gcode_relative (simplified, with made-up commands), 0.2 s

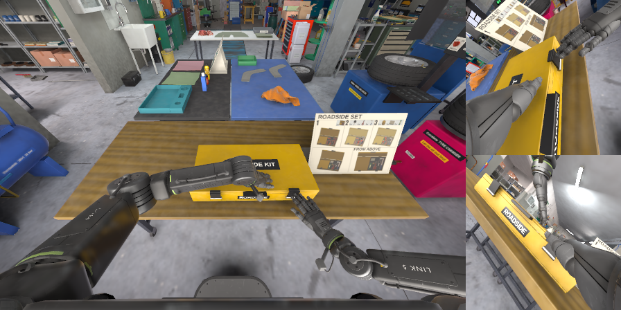R 349 -257 825, 47 18 -87, 81 31 50, 23, tips 47 87 62, 22 120 81, 5 126 88, -15 119 85, -34 103 71. L 426 -88 882, -9 12 -99, -64 75 15, 26, tips 46 -87 63, 23 -120 81, 2 -130 81, -14 -122 82, -34 -103 72. Base. Head 0 48. Camera 126 -2 1422, 68 0 -74, 0 -100 0

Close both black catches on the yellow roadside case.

T1 G91 G1 X-6.2 Y0.2 Z-0.3 A0.0 B0.0 C0.0 S26.9
T1 M100 (middle) -0.9 0.3 -0.5
T2 G91 G1 X0.4 Y0.0 Z-0.2 A0.0 B0.0 C0.0 S24.3
T2 M100 (index) -0.3 1.2 0.3
T2 M100 (middle) 0.2 1.8 0.8
T2 M100 (ring) 0.0 1.0 1.2
